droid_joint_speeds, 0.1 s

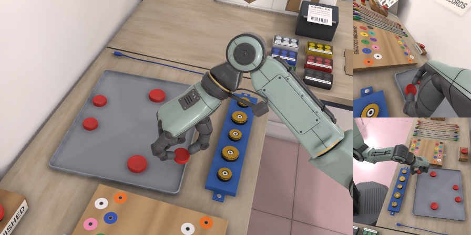R joints 40 4 116 31 -97 -47, 487 -192 44, 1 -1 -100, 95 30 1, 16, tips 22 31 129, 23 79 131, 8 53 81, -13 50 72. Torso joints 618. Camera 563 356 681, -8 -72 -69, -100 6 5

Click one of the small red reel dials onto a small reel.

[0.22, -0.40, 0.47, 0.15, -0.24, -0.33, 0.99, 0.009, 0.011, -0.001, 0.007, -0.019, -0.010, 0.000, 0.000, 0.000, 0.000, 0.000, -0.012, 0.000]
